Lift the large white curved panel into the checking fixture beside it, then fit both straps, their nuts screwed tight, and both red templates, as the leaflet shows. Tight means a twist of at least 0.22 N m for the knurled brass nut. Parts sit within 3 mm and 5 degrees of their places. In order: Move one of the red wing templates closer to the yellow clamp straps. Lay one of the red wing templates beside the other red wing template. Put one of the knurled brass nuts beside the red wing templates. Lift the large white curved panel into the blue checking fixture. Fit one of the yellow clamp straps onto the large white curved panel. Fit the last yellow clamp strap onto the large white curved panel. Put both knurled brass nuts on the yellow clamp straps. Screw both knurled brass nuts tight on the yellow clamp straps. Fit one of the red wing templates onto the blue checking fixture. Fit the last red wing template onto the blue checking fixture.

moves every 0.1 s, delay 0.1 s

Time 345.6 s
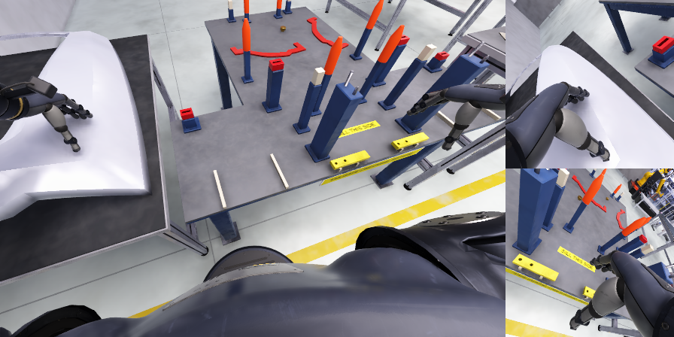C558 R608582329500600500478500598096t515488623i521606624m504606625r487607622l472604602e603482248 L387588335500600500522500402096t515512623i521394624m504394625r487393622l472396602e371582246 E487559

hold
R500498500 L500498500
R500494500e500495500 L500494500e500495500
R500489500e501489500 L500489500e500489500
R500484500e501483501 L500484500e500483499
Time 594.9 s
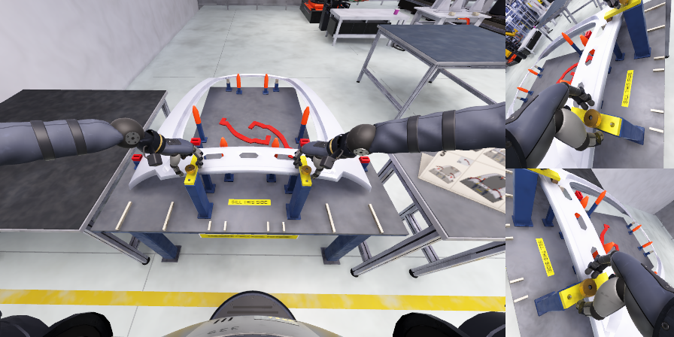C550 R545619349500600499433500574049t515515624i524579625m507579625r490540566l478540559e612525289 L446619351500600499427499432050t515485624i524421626m506421626r490460566l479461560e377538285 E500550

R500500501500481500500 L501500499500481500500e498502498
R500501499500479500500e518538494 L501500500500480500500e495513496
R500500500500479500500e515540494 L500500500500479500500e496517498
R501500500500479500500 L500500500500479501500e498517500
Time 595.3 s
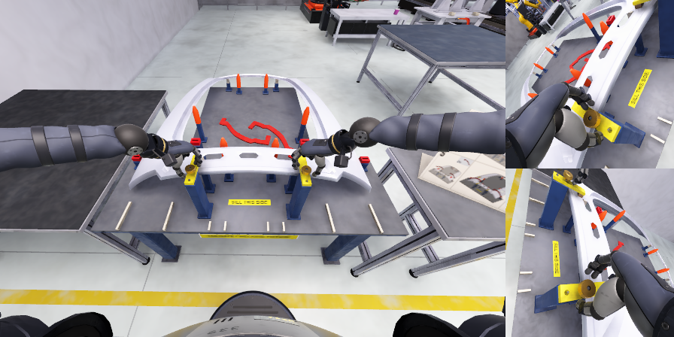C550 R545619349500600499414500551049t515515624i524579625m507579625r490540566l478540559e617538287 L446619351500600499450499413050t515485624i524421626m506421626r490460566l479461560e375541284 E500550

R500499500501478501500e502526502 L500500501500478501500
R500500500500470501500 L499500501500470500500
R501501500500460500500 L500500500500460500500
R500501500501452500500 L501500500500452501500
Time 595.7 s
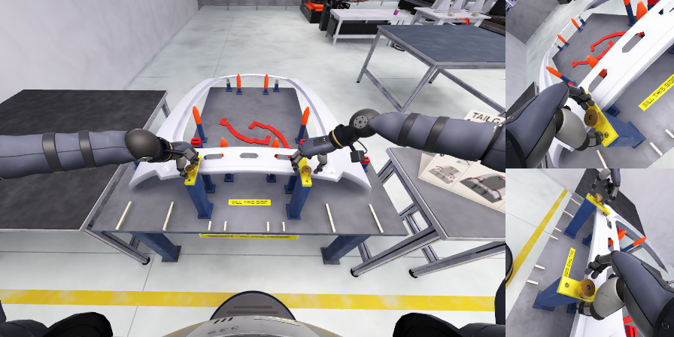C550 R546619349500600499400500508049t515515624i524579625m507579625r490540566l478540559e616549291 L446619351500600499494499400050t515485624i524421626m506421626r490460566l479461560e378546288 E500550

R500500500501446500500e467510531 L501500501500447501500
R499500501500443500500 L500501501500443501500e537506537
R499500501500441500500 L500501500500441501500
R500500500500441499500e451500530 L500500499499440501500e542510533
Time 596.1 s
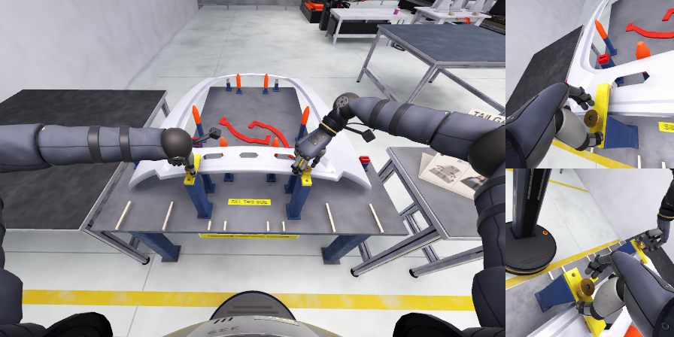C550 R545618349498600500428499431049t515515624i524579625m507579625r490540566l478540559e600553304 L446618352501600500570500429050t515485624i524421626m506421626r490460566l479461560e392548301 E500550

R500500500501441499500 L501500499499441501500e541504528
R500500500501440499500t500502500 L501501498499441501500t500498500i500502500m500502500
R500500500501440498500t501508500i499496500m500497500r500500499l501500499e465494514 L500501498499441501500t500491499i500505499m500505499r500500499l500500499e542474520
R500499501501451498500t500505500i500495500m500495500r500501500l500499500 L500500499499451500500t500495500i500506500m500506500r499500500l501500500e537465516
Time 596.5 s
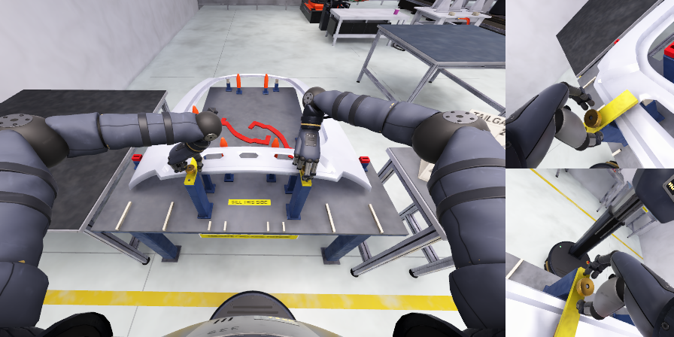C550 R545619349498600499508500400046t515517624i524578625m507578625r490540566l479540559e583552312 L446620351500600499600500509045t515483624i524423626m506423626r490460566l479461560e410547312 E500550

R502499501501475498500t500504500r500501500 L500495502500475501500t500496500i500506500m500506500
R502500500501495498500t500503500i500496500m500495500r500500501 L501499499499495500500t500497500i500505500m500505500r500500501
Rt500503500i500495500m500496500 Li500506500m500506500
Rt500503500m500496500 Lt500496500i500506500m500506500
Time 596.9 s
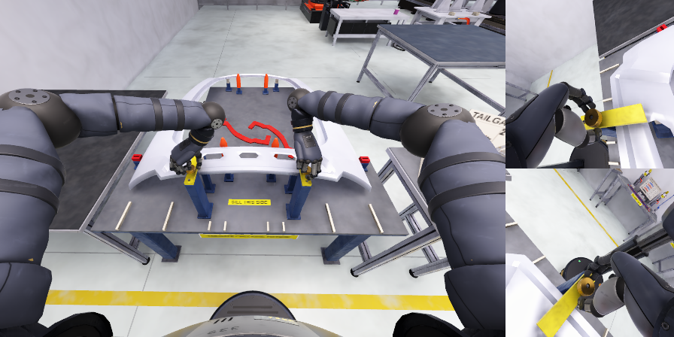C550 R545619349499600500529500404035t515522624i524572625m507572625r490540566l478539559e580551313 L446619351500600499595501530033t515478624i524430626m506430625r490460566l479461560e414543313 E500550

Rt500503500i500496500m500496500 Lt500497500i500506500m500505500
R500500500500500500500t500504500i500496500m500496500 Lt500496500i500500499m500506499
Ri500498500m500496500 Lt500494499i499505499m500504499r500500499l500500499
Rt500499500i500501500m500496500 Lt501485496i499509497m500507497r500500497l500500498
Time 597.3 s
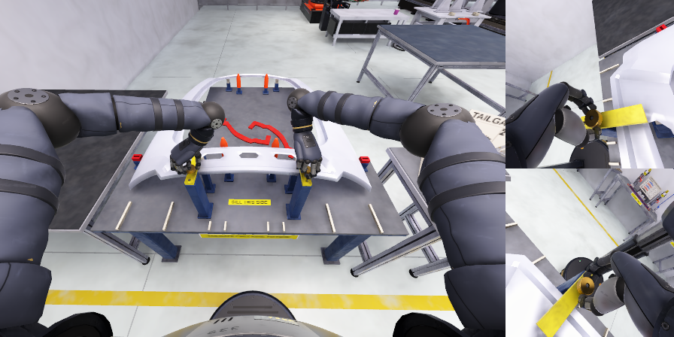C550 R545619349500600500529500404029t515524624i524569625m507567625r490540567l478539559e580551314 L446619351500600499595501530028t515476624i524432625m506433626r490460566l479461560e414543313 E500550

R500500500500513500500t499500500i499499500m499500500 L500500500500513500500t501485496i499510498l500500497
R500500500500537500500t500509498i499495499m500497499r500500498 L500500500500537499500m499508497r500500497
R501500500500553500500t501518496i499490498m499493497r500500497l501501497e527506490 L500500500500553499500r500500497l501500497e478483488
R501500500500558500500t503521494i499489497m500491496 L501500500501558500500t502485496r500500497
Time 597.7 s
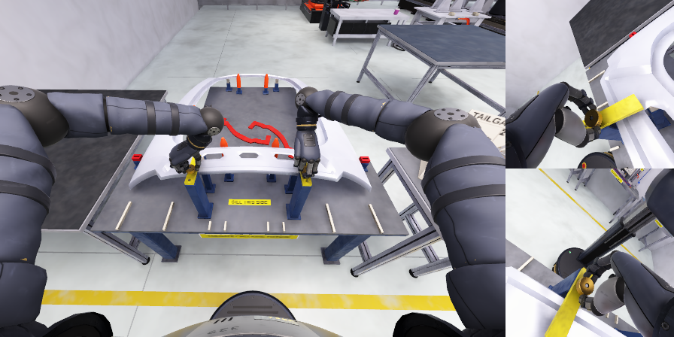C550 R545619349500600500482500402027t513525624i524568625m506566625r490540565l478539559e586553311 L446619351500600499599500483026t515475624i524434625m506434625r490460562l479461556e408539310 E500550

R501500500500559500500t504523493i498489497m500491496r500500497e543501479 L501500500501558500500t502482495i498510497m500508497r500500497l501499498e468486480
R501500499500559501500t505522493i498489497m500492497r500500497l501501498 L501500500500558499500t502480494i498511496m500509496r500500497l500500498
R501500498500559501500r500500497l501500498e549496469 L501500500499559499500t502479494i498512496l500500498e457500469
R501500498499559501500r500500497l500500498 L501500499500559499500i499512497r500499497l500500498
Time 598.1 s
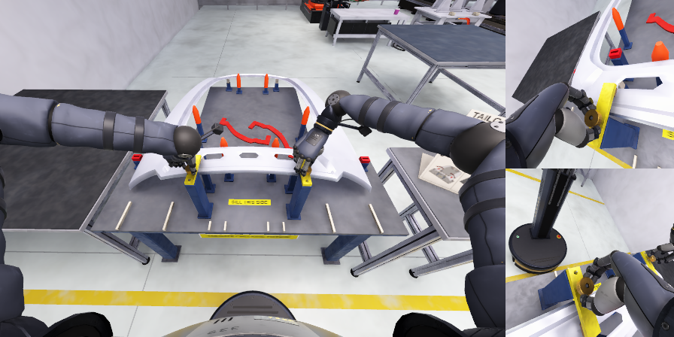C550 R545619350501600500413501451025t513526624i524567625m506565624r490540561l479540555e605552300 L446619351500600499550499413026t515475624i523434625m505435625r491460559l479461553e392536300 E500550

R500499497499556501500t506522494r500500497l500500498e539490467 L501499499501555499500
R500499497500551501500 L501499499500550499500
R499500497501546501500r500501497l500501498e520482477 L501500499500546499500r499499499l500499499
R499500497500537501500 L501500498500537499500
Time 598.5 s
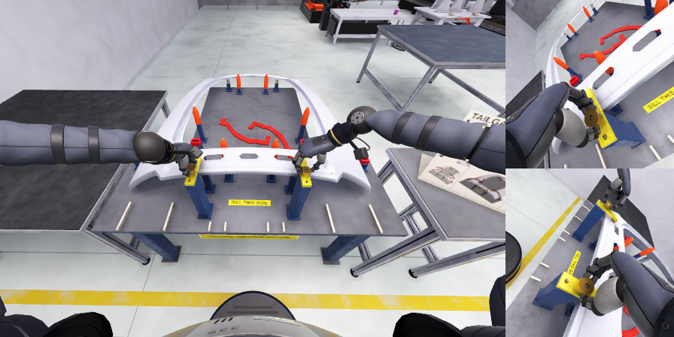C550 R546620350500600500404500527025t513526624i524567625m506564624r490540558l479540553e617547288 L446620351499600499475499403026t514475624i524434625m505435625r490459557l479460552e379536287 E500550

R498499497500528501500e504477492 L501500498500528499500
R498500497500523500500t507522493i498489497m500493498r499501499l500501499 L501500498500523499500r500498499l500499499
R498500497500523500500 L501500498500522500500
R497500496500523500500e498485500 L501500499500523500500e500503501
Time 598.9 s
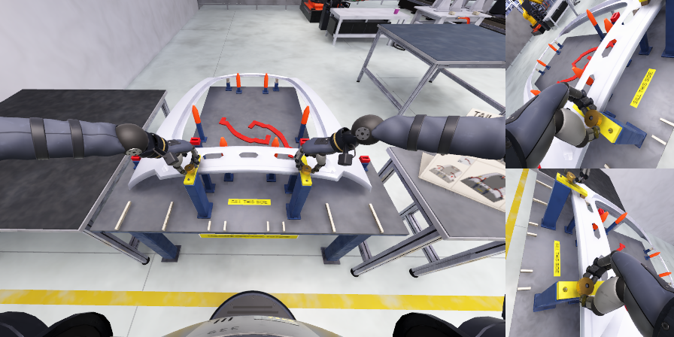C550 R546619350500600499421500562025t513526624i524567625m506564624r490542557l478542551e618537286 L446619351499600500440499420026t514474624i524434626m505434625r490457556l478459551e379531285 E500550

R497500496500523500500t507523493r500502499e502500498 L501500499499524500500e492521498
R497500496500524500500e505513497 L501500499499525499500e491532498
R496500497500525500500e504522499 L500500498499525499500
R496500497500525500500e502525501 L500500498500526499500
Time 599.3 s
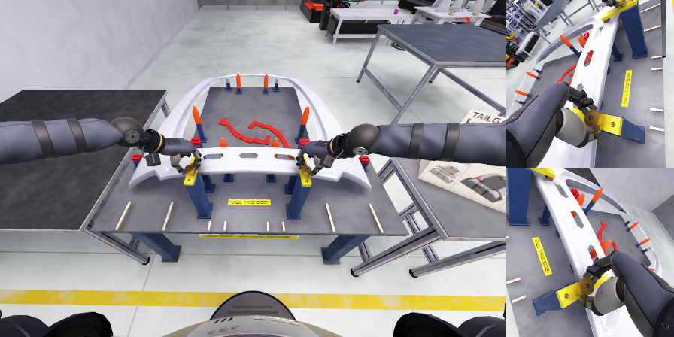C550 R546619350500600500448500586025t513526624i523567625m506564625r490543556l478542551e619541285 L446619352500600499416499447026t514475624i524434626m506435625r490457556l478459551e376542285 E500550

R496500497500528500500e499528504 L501500498500529500500t503484496i499509497m501506498l500499500
R496500498500537500500e493527511 L500500498500537500500t503482495
R496500498500545500500 L500500498499546500500t503479494i498511497m500508498
R495500499500552500500t509522493 L500500499499552499500m500509497
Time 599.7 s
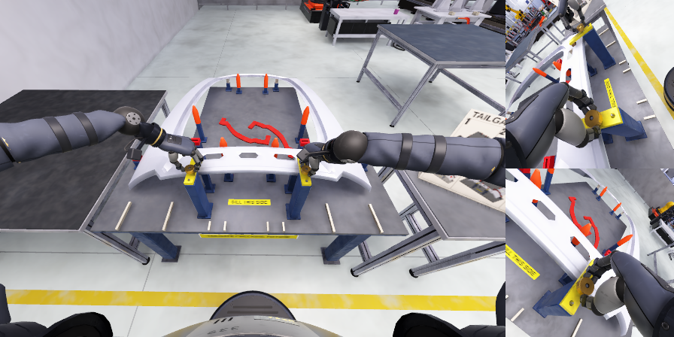C550 R546619349499600499500501600025t513526624i524567625m506564625r490543556l478542551e617551289 L446619352499600500400499498026t515475624i524434625m506434625r490457556l478458551e381549291 E500550

R495500500500556500500e461509537 L500501499499557499500t504479494e537510534
R495500500500558499500e455502538 L500501499499559500500
R496500501500558499500e453504534 L500501499499559500500
R496500501499558499500e454499529 L499501499499559500500
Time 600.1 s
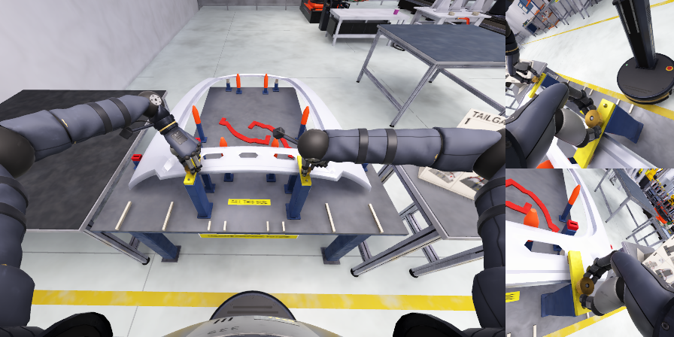C550 R546619349499600500576501565025t514526624i523567625m506564625r490543556l478542551e600553303 L446619352501600500433501575026t516475624i523434626m506436625r490457556l478458551e398552306 E500550

R496501502499559499500 L499501499500559501500t501478493m499507497
R497501502499559499500e453471521 L499501499500559502500e536496517
R498500502500557499500t507519495i499489497m500494498e455453517 L499500500500558502500t500481495i499510497m500506498
R499499504501541499500t501507499i499495499m500498500e469470509 L499500500499541501500t500492498i500504499m500502499
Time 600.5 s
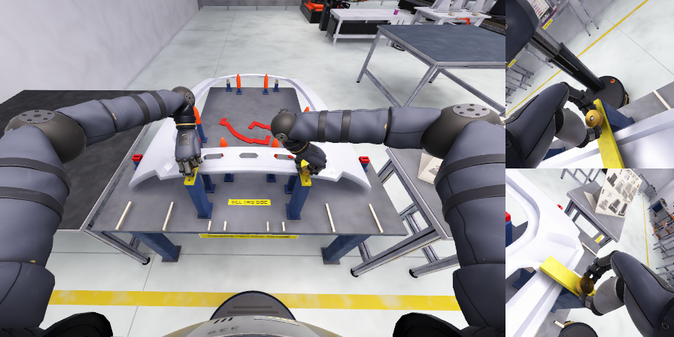C550 R545620349500600500599500484025t515527624i524568625m506564625r490543556l478542551e582544313 L446619352501600500515500599026t517475624i523434626m506436625r490457556l478458551e413551314 E500550

R499499504500520500500t498499500i500499500m500501500 L499500501499519501500t500501500i500499500m501499500
R500500503500505500500t499497500i500501500m500501500 L500500501t500501500i500498500m500498500
R500500502500496500500t501496500i500502500m500502500 L500500501501497501500t500502500i500497500m500497500
R500500502500477500500t501496500i500503500m500503500 L499500501501477501500t500503500i500496500m500496500
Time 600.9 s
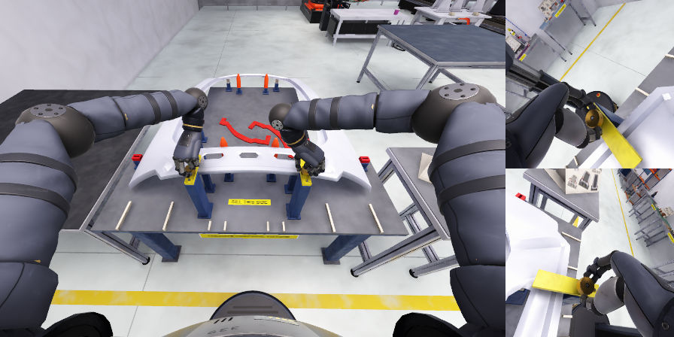C550 R545619349500600500595500470030t513524624i524571626m505567625r490543556l478542551e579542313 L446619351500600499529500596030t517478624i524432626m506434625r490457556l478458551e414550314 E500550

R500500502500455500500t501490500i500510500m501512500r500498503l500498502 L499501500500455501500t499510500i500489500m500488500r500502504l500502503e484505494
R499500500500444500500t501492500i500507499m501513499r500499503l501498503e523481489 L499501500500444501500t499507500r500501503l500501503
R500499499501441500500i500505500m501510500r500498507l501498506 L499499500500441500500r500502507l501502506
R500499498501441501500m500502500r500500504e535484481 L499499499500441500500r500500504l501501503e457502475
